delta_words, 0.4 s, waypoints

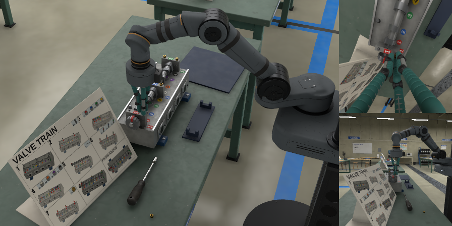R -88 1140 1319, 0 100 0, 74 0 68, 8. Base. Camera 1320, 0 66 75, 100 -1 0

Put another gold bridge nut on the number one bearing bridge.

R down 6 cw 16 close 8 B500500500
